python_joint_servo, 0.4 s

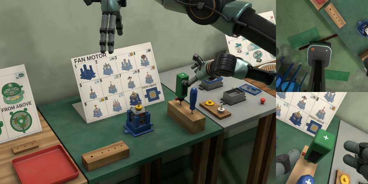R joints -21 17 127 -30 -71 116, 427 -433 244, 61 -57 -55, -40 -82 41, 64, tips 0 -42 141, 12 40 141, -12 40 141. L joints 101 -21 7 5 -110 115, 621 -8 548, -3 1 -100, 5 -100 -1, 126, tips 0 75 145, 12 -74 147, -12 -74 147. Torso joints 909. Base. Camera 287 998 964, 22 -84 -49, -97 -25 1
right.servo_j([-0.364, 0.296, 2.212, -0.519, -1.231, 2.024])
right.gripper.move(0.064)
right.move_thumb(0.000, -0.042, 0.141)
right.move_index(0.012, 0.040, 0.141)
right.move_middle(-0.012, 0.040, 0.141)
left.servo_j([1.770, -0.363, 0.117, 0.095, -1.913, 2.002])
left.gripper.move(0.126)
left.move_thumb(0.000, 0.075, 0.145)
left.move_index(0.012, -0.074, 0.147)
left.move_middle(-0.012, -0.074, 0.147)
torso.move(0.909)
base.move(0.000, 0.000, 0.000)

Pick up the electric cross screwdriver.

right.servo_j([-0.396, 0.237, 2.145, -0.666, -1.081, 2.382])
right.move_thumb(0.000, -0.042, 0.140)
right.move_index(0.012, 0.039, 0.141)
right.move_middle(-0.012, 0.039, 0.141)
left.servo_j([1.769, -0.363, 0.119, 0.095, -1.914, 2.002])
